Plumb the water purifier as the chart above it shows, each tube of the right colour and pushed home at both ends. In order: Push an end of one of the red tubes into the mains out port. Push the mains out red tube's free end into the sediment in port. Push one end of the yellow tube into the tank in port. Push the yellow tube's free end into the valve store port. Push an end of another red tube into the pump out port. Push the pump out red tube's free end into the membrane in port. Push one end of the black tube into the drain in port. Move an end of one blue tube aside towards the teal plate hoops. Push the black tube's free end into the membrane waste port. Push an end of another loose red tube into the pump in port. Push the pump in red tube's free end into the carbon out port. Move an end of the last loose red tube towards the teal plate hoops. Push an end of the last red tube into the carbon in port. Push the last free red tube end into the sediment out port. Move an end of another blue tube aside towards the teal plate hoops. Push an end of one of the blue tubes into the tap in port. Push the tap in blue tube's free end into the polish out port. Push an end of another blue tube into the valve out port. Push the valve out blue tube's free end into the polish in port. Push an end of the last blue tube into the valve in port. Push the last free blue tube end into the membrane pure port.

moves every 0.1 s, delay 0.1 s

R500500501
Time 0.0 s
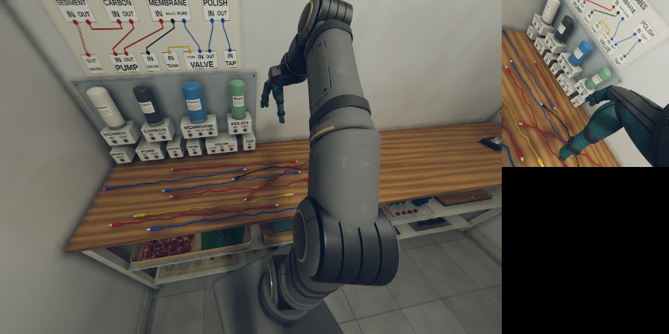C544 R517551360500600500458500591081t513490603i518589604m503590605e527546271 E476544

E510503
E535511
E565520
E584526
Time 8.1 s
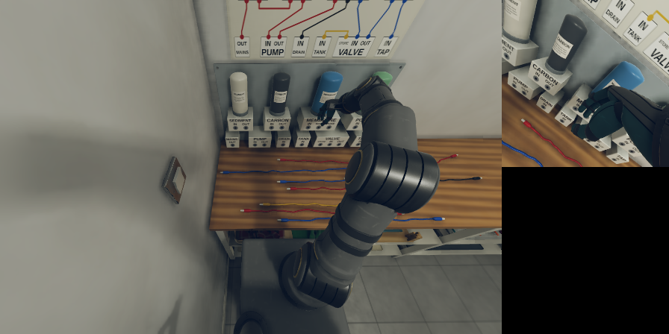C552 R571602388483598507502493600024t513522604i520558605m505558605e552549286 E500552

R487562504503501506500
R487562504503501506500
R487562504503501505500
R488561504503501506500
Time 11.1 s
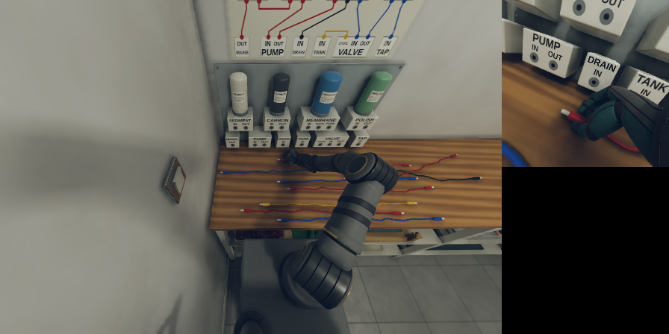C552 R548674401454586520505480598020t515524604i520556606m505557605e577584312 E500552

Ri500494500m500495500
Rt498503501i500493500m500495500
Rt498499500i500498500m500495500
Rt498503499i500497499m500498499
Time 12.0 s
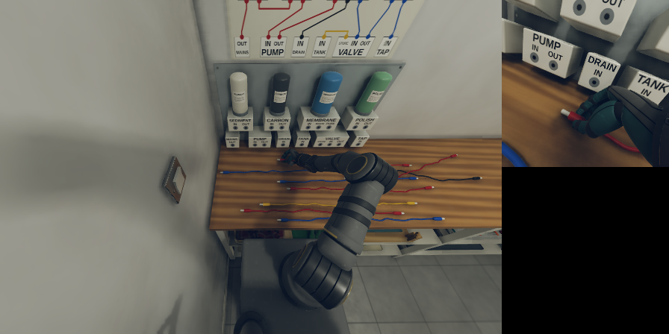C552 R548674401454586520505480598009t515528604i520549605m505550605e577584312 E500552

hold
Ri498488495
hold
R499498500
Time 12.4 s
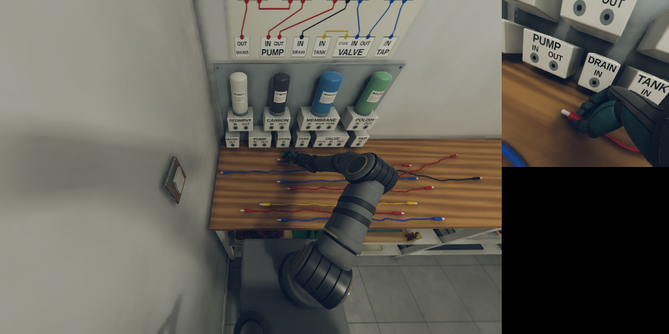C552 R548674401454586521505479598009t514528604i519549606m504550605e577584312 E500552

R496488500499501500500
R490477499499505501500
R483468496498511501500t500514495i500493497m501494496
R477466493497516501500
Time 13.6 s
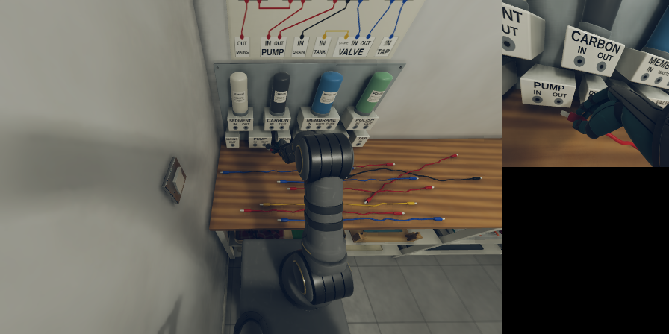C552 R530649396461586532549489587008t514528604i521548605m506550605e533558302 E500552

R476478496498520502500
R474479496498521503500
R473482496499521503500
R473484497499521503500
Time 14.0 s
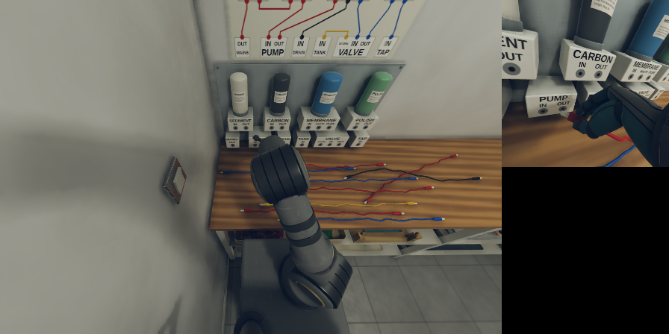C552 R522641394466586538568494573008t514528604i521548605m506550605e514558292 E500552

R474487497499522503500
R474489497499522504500
R475490497499521504500t503519493i497491497m498490496
R474491497499521504500t502514495i498493498m499492497
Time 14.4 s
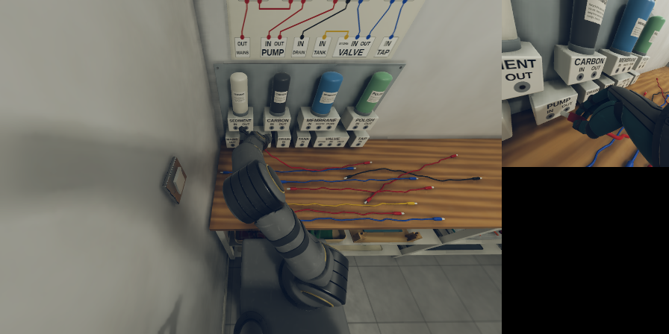C552 R512636393474585546586499551008t514528604i521548605m506550605e503562286 E500552

R475492497498521504500
R474494497498521504500t502514495
R474496498498520505500i498492497m499492496
R472502499499519508500
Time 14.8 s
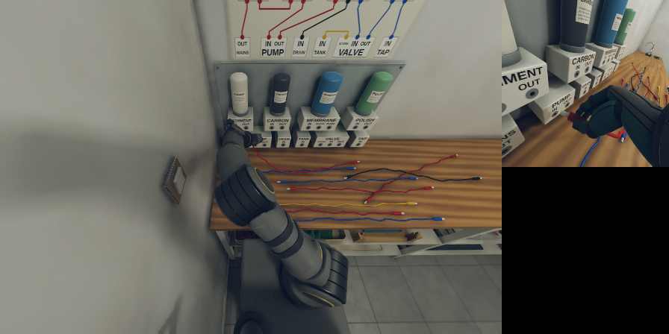C552 R502633392483585550596504526009t515528604i520548606m506550606e500566288 E500552

R472510500499516512500
R472522503498511516500
R473532505498506519500
R475539507499502521500t502515495
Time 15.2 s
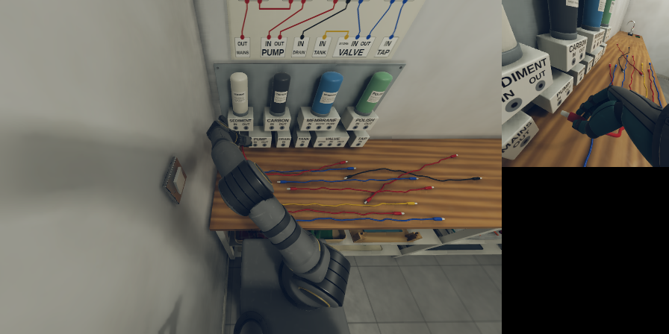C552 R491637392482583552598518505009t515528604i520548606m505550605e501570294 E500552

R476541508500500521500t502517493i498491496m500491495
R479539512500499519500t502519493i498490496m500490495e513513524
R484535516500500515500t503521492i498489496e514518526
R490527520500500510500m499490495e512522526
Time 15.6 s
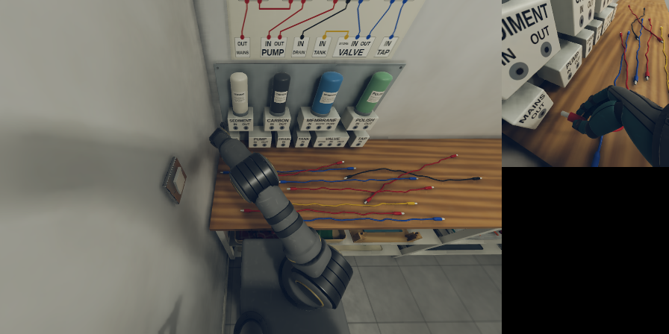C552 R481651395463577552591542503008t515528604i520548605m506550605e505574303 E500552

R496520522e510525523
R499514522e508525520
R501511520t501518493i498490495e507524517
R501506513t501513496i499492497m500493497e505516511
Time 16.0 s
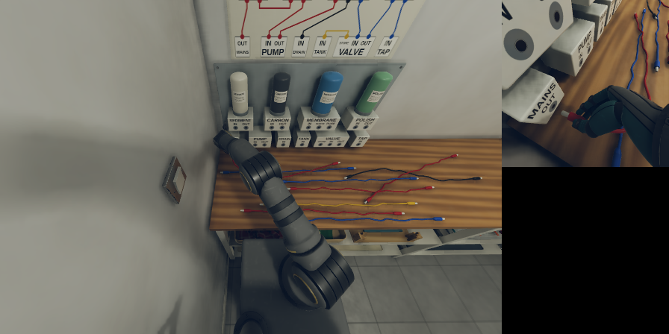C552 R478660403456574552587550503008t516529604i520549606m505550605e509583312 E500552

hold
Rt501514495
hold
hold
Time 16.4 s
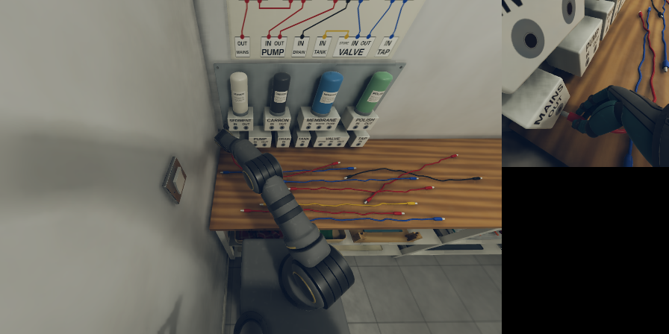C552 R477662406456574552587550503009t516528604i521548606m506550605e510587315 E500552

hold
hold
R501499500
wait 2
R502498501499502500500
R502498501498503500500
R502499501498504500500
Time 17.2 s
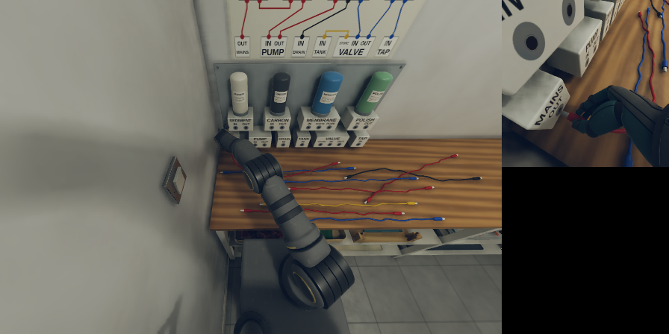C552 R478661406457574552587550502009t516528604i521548606m506550605e510587315 E500552

R501499501499503500500e503505504
R501500502499502500500e505506505
R501499504e505507505
R501499505e503508504
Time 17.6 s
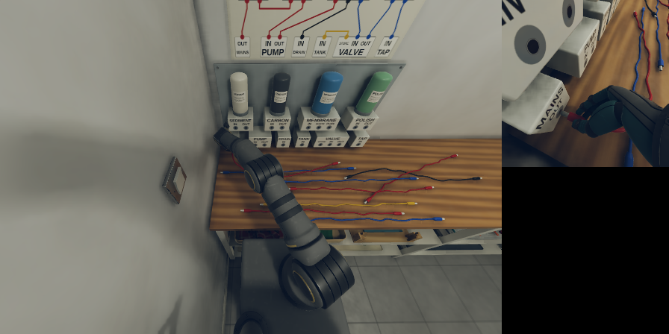C552 R478661407459575552587550498009t516528604i521548606m506550605e511589316 E500552

R501499505e502508504
hold
hold
hold
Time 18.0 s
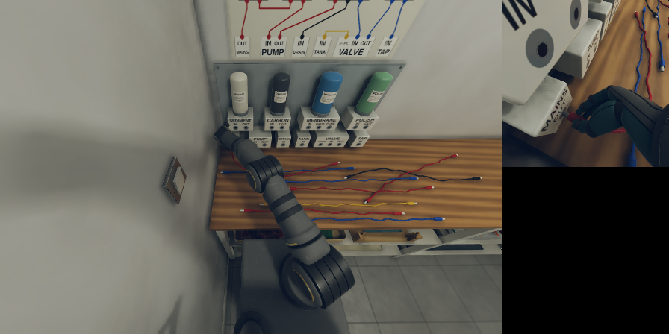C552 R478661408459575552587550498009t515528604i521548606m506550605e512592318 E500552

R501500502t501516494i498491497m499491496
R501500505t501518493i498490496m499490495
R500500506t502520492i497490496
R500500506t503522490i497489495m499488494e503511505
R500500506t504525488i497488494m499487493e504510505
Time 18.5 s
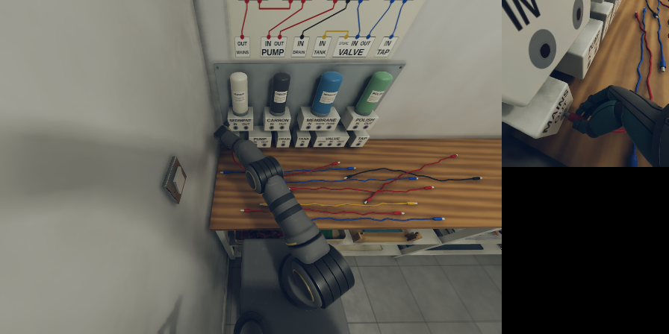C552 R478661409459575552587549497008t514528604i520548605m505550605e512594318 E500552

R500501507t504526488i498486494m499486493
hold
R501500503i497487495
hold
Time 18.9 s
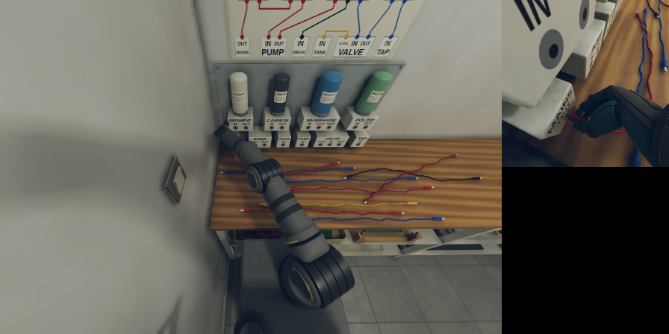C552 R477661411459575552587549497007t514529604i521547605m505550605e513597320 E500552

hold
hold
R501500501t502514496i499493498m500493497
R501499500t501500500i501500500m500499500
R501500496t500499500i500501500m500501500
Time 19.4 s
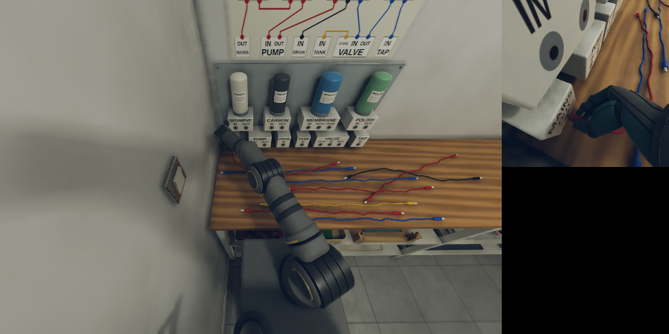C552 R478661411459575552587550498008t514529604i520548605m505550605e513596319 E500552

R500501492501499501500t500499500i500502500m500502500e506484499
R499502488t500499499i500502499m500502499e507481497
R499502486501498500500t500498499i500502499m500502499
R500503486501498500500t499495500i499506500m500504500
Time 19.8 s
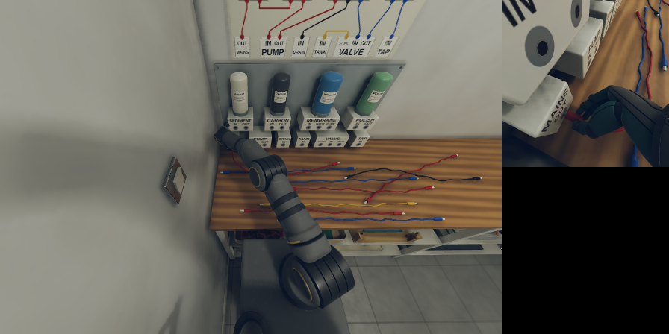C552 R477662408458574552586550499013t514526604i521550605m505553606e514591319 E500552

R500503488501498500500t499496500i499507500
R501501492m501502500
Rt499499500i500501500
hold
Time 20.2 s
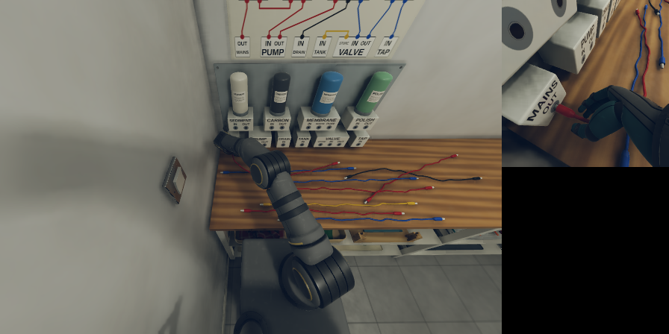C552 R477663404457573552587550501022t513522604i520557605m505556605e515586317 E500552

hold
Rt500502500i500498500m500497500
Rt500504500i500495500m500495500
hold
Rt500503500i500495500m500495500
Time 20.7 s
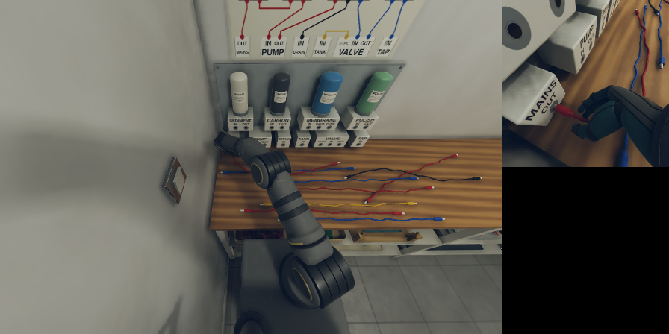C552 R477663403457574552587550501018t513524604i520555605m506554605e515585317 E500552

Rt500503500i500495500m500495500
Ri500495500
Rt500503501
Rt500503501
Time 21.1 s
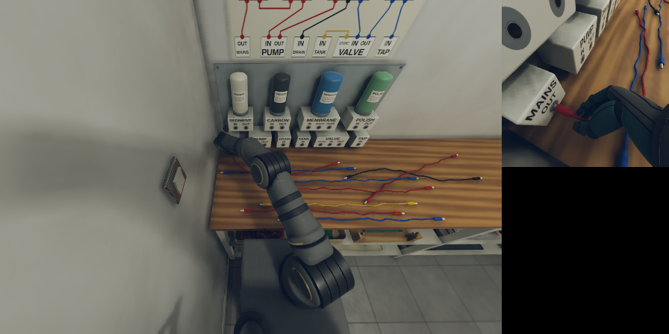C552 R477663403457574552587550501009t513527604i520549605m506548605e515585317 E500552

Rt500504500
Rt500507497i499495498m500495498
Rt500502500i500499500m500499500
R500499503
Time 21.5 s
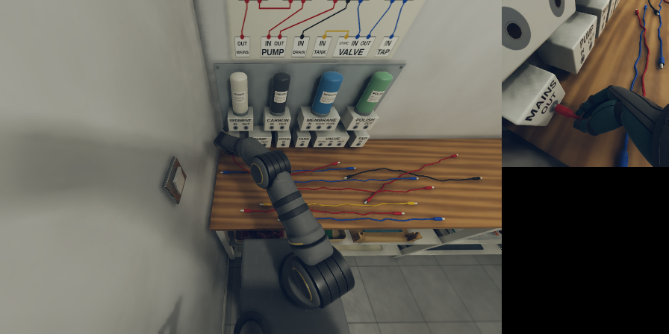C552 R477663403457574552587550501004t513530604i520547605m506547605e515585317 E500552

R500499505t500501500
R500499508t500508497i499495498m499495498
R501498509t501512496i499494498m499493497
R501498511t501508497m500495498
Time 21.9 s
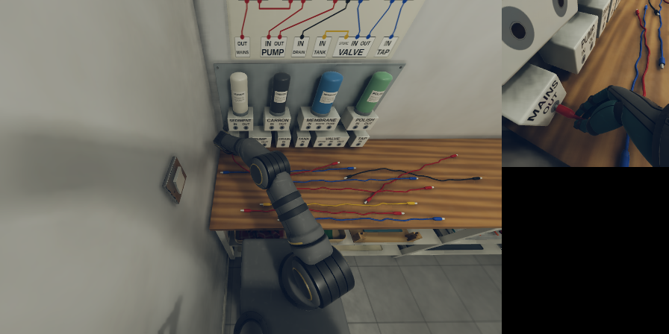C552 R477663404457574552587550501003t512531605i520546605m505546605e515587318 E500552

R500498512t501507498i500496499m500497499
R500499512t501506498i500497499
R500498513t501505499m500498500
Rt501504499i500498499
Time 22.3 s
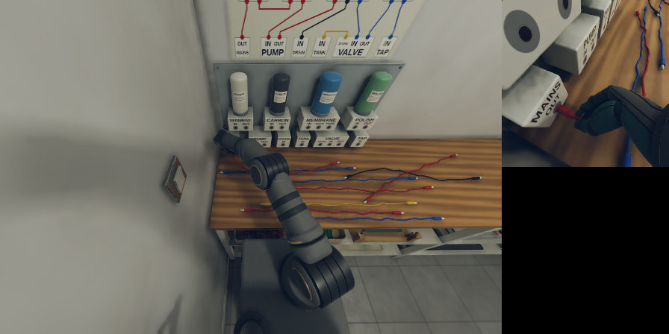C552 R477662406457574552587550501002t512531604i519546605m505545605e515589319 E500552

R499499509
Rt501503499i501498500m500499499
hold
hold
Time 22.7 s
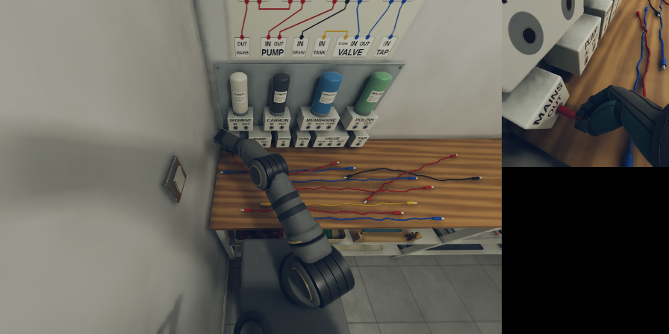C552 R477662407457574552587550500002t512531604i519546605m506545605e514590320 E500552

R499499509
hold
R499499507t501503500i501500500m500501500
R500499502t501498500i501505500m500506500
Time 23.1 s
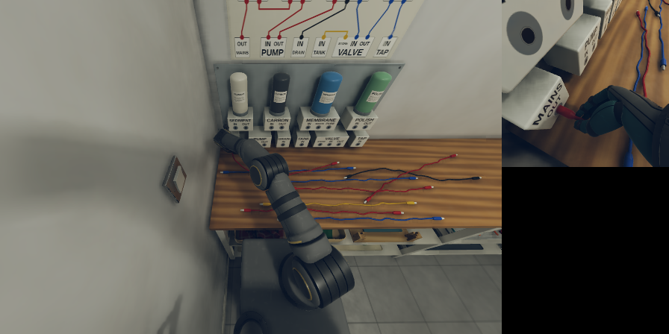C552 R477663407457574552587550500003t512530604i519545605m506545605e514590320 E500552

R501499500t501492500i501511500m500512500
R501499500t501490500i501512500m500512500
R503495499t500492500i501512501
R505488495
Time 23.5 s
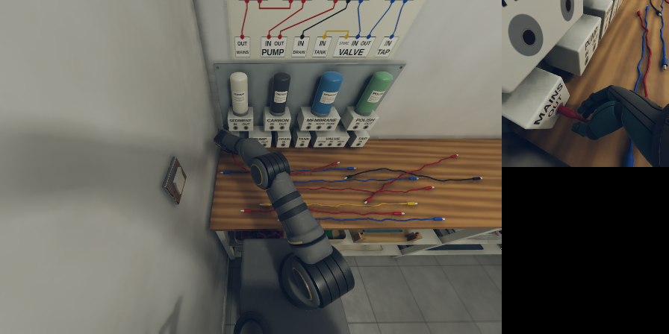C552 R477662406457574552587550501021t513523605i520556605m506556605e515588318 E500552

R509480490499498499500i500502500
R515476485498495498500i500499500
R520479482496490496500
R524485480495487495500
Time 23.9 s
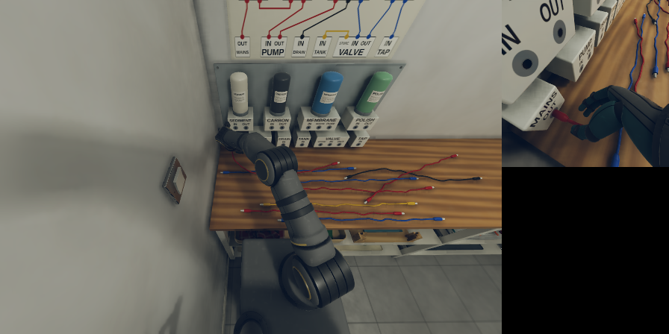C552 R481655402456575549587549504026t513520604i520559605m506558605e518580316 E500552

R524491480494486494500
R522494481494486495500
R518495484494488496500
R514496488495491497500
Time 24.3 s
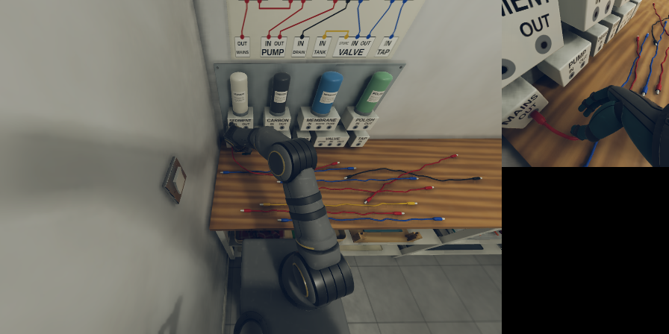C552 R489652394454581536589543517026t513520604i520558605m506558605e525570312 E500552

R509497492497494497500
hold
hold
hold
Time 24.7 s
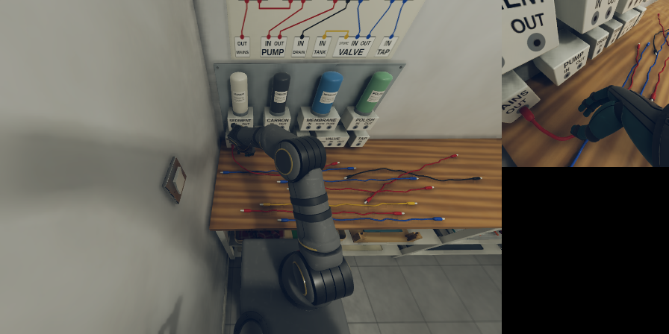C552 R492651391454584530589541522026t513520604i520558605m506558605e529567310 E500552

B500499500
B500490500
B500475500
B500461500
B501456500
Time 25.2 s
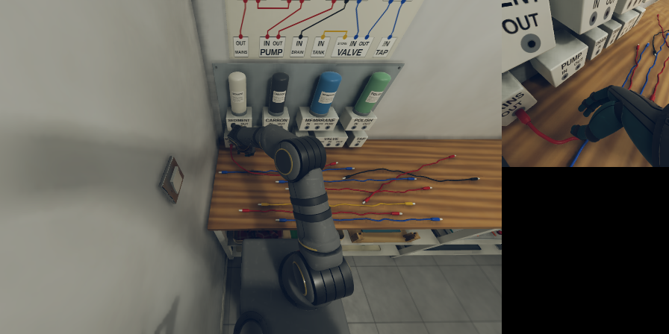C552 R493651391454584530589541521026t513520604i520558605m506558605e530567310 E500552

B501461500
B500475500
hold
hold
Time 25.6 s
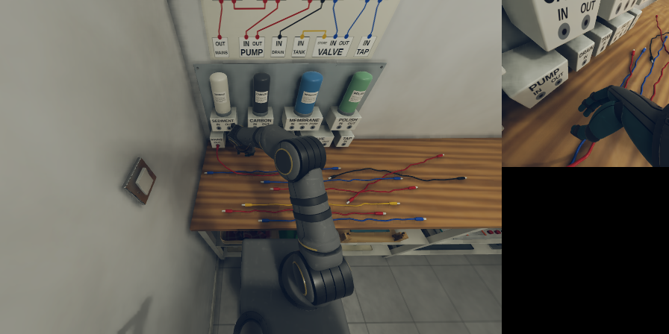C552 R491652391454584530589541521026t513520604i520558605m506558605e527567310 E500552

hold
hold
hold
hold
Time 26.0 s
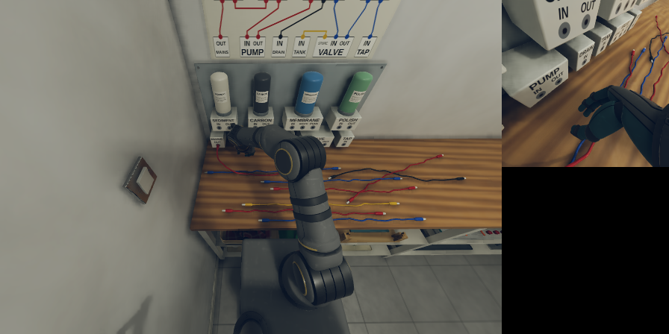C552 R492651391454584530589541521026t513520604i520558605m506558605e529567310 E500552

hold
R508500500500497498500
R516500501500493495500
R526501502500489492500
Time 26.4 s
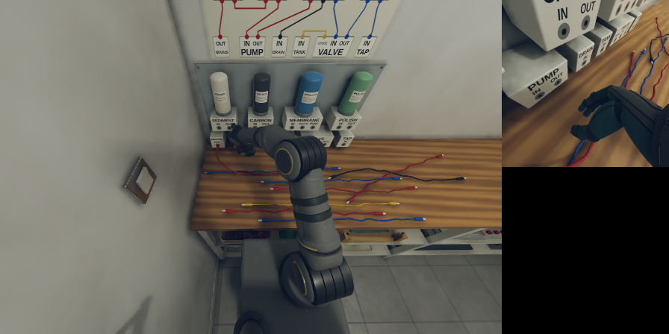C552 R493652391455584529589539523026t513520604i520558605m506558605e529567310 E500552

R532502502501486490500
R536502502501484489500
R538502502501483489500
R540502502500482488500
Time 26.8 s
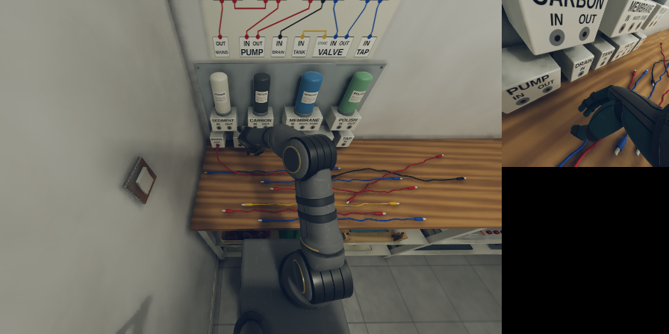C552 R505652392461590522587528540026t513520604i520558605m506558605e533564309 E500552

R540502502500482487500
R540503501500482487500
R539503501501483488500
R539502502501483488500
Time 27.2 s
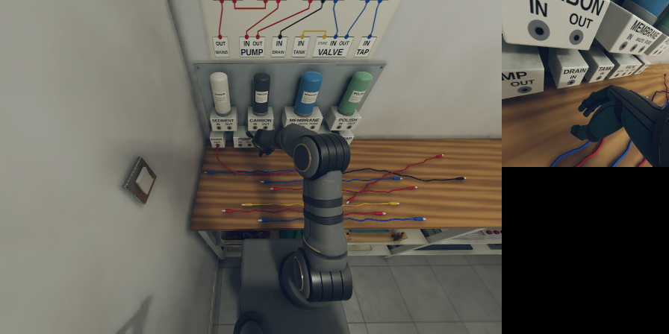C552 R520654392472595514579514560026t513520604i520558605m506558605e538562308 E500552

R540502502501482488500
R540503502500482488500
R540503501500482487500
R539503501501482487500
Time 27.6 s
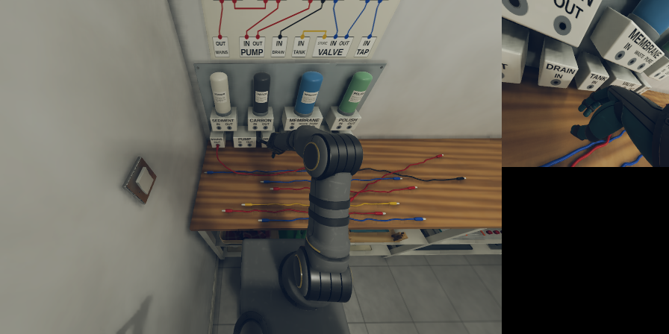C552 R535655393485598510564502577026t513520604i520558605m506558605e542561306 E500552

R538503501501482488500e504498498
R539503501501483488500
R539503502501483488500
R539502502501483488500
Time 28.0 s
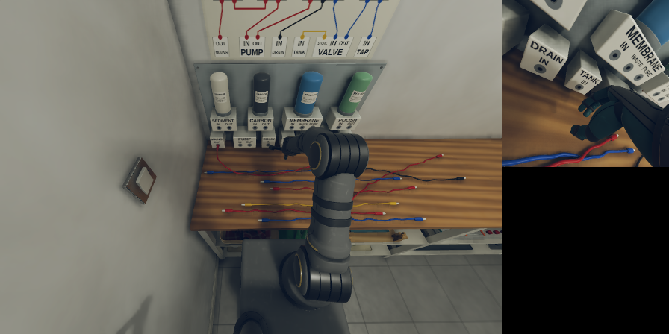C552 R550656393499600509544492589026t513520604i520558605m506558605e544560306 E500552

R539503501500482488500
R539504500500482487500
R539504500500482487500
R539503501501482487500
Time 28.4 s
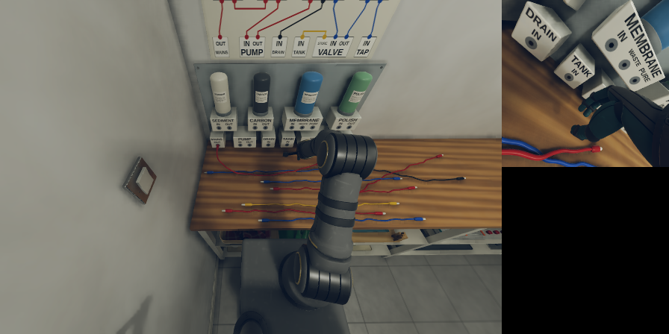C552 R565658394512599511521487597026t513520604i520558605m506558605e549561306 E500552

R539503501501482488500
R540504501501482488500
R540506501502481488500
R539511501503482489500
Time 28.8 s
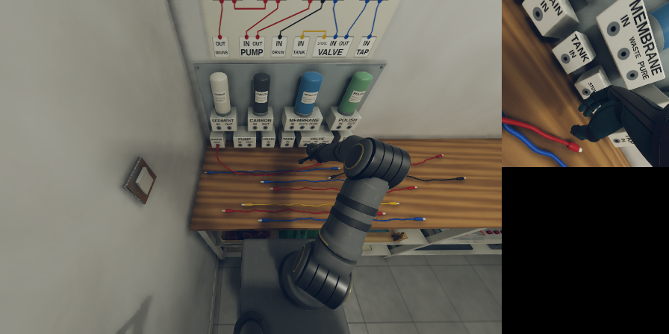C552 R580659394525596516496484599026t513520604i520558605m506558605e564564304 E500552

R537514501504484491500
R531515500504487494500
R524513500504490496500
R514508500503494498500
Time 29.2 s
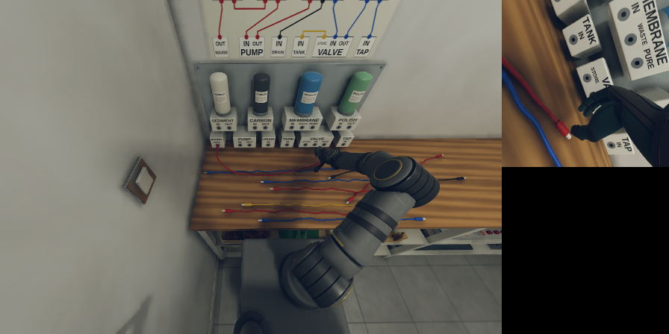C552 R593664395531592526475482595026t513520604i520558605m506558605e582573299 E500552

hold
hold
hold
hold
hold
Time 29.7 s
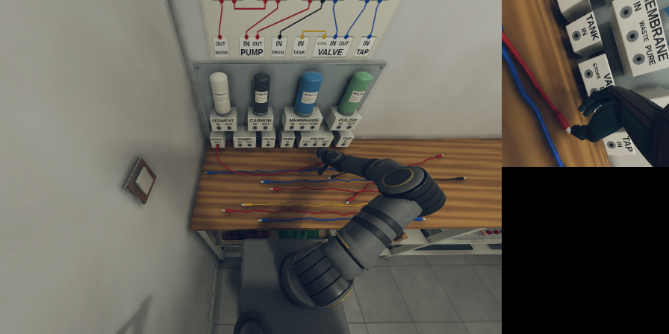C552 R595666395531591529471480594026t513520604i520558605m506558605e588578297 E500552

R499500500
hold
R499500500
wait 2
R497506499t500503500i499498500m500499500
R495513498t501512497i499494498m499495498
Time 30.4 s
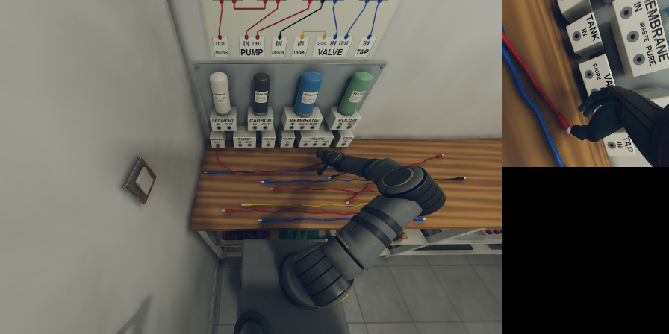C552 R595666395531591529471480594026t513520604i520558605m506558605e588578297 E500552

R494518497t500504499i500498499m500498499
R495518498t501512497i499494499m500494499
R497515499t499495501i500502501m500501501
R498512499
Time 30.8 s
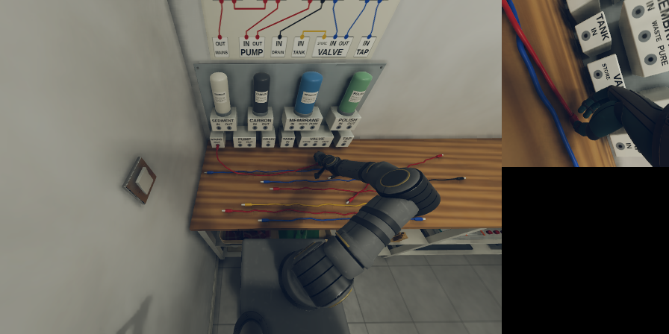C552 R593672394531591529471480594011t513530602i519553604m505554604e589581298 E500552

R499507500t500491502m500503501
hold
Rt502494502
Rt502493502
hold
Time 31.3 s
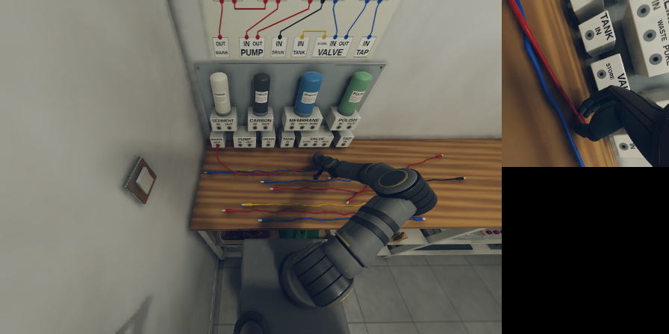C552 R593674394531591529471480594018t511526603i520556605m505556605e590583299 E500552

Rt502497501i500498500m500498500
Rt502501501i500496500m500495500
Rt501502501
Ri500496500m500495500
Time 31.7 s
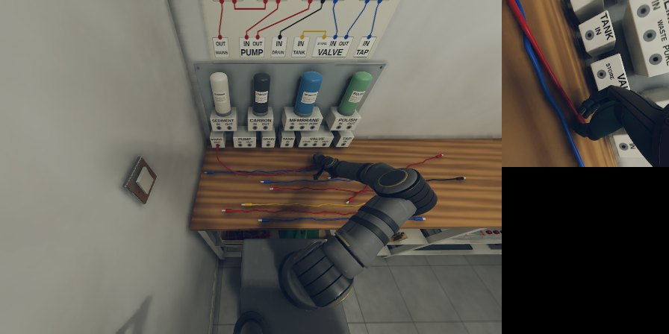C552 R593674394531591529471480594015t511527604i520554605m505554605e590583299 E500552

R501504501500500500500t501498501i500496500m500501500
Rt502502499i500499499m500498499
Rt503510497i499496498m500494497
Rt504517494i499492497m499490496
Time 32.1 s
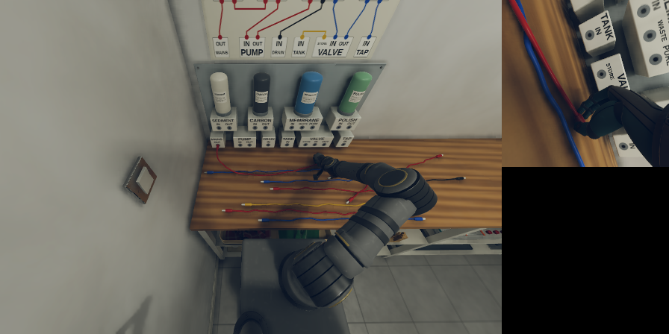C552 R593674394531590529471480594012t511528604i520552605m506553605e590582299 E500552

Rt504519493i499491497m499490496
hold
Ri498491497
Rm500490496
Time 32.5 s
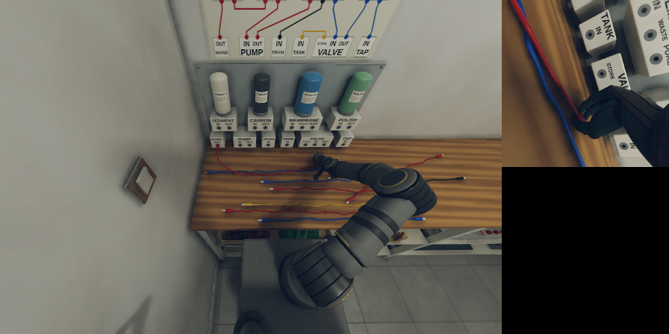C552 R593674394531590529471480594009t511530603i520552605m505552605e590583299 E500552

hold
hold
R497492500
R493481500500498500500
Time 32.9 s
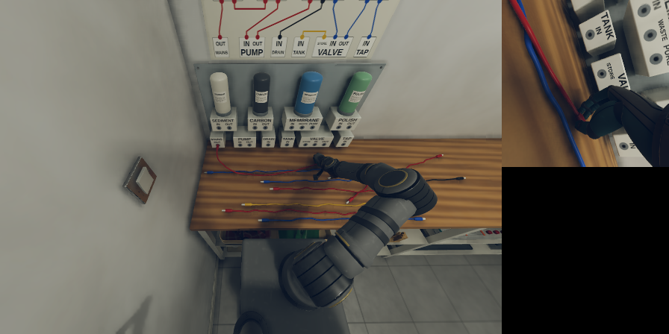C552 R593674394531590529471480594009t511530603i519552605m506552605e590583299 E500552

R483471501500492500500t503514495i499492497m499492497
R473467500500486500500t502511497i499493498m499495498
R467466500500481499500t502511496
R464466500500479499500t502513496m499494498
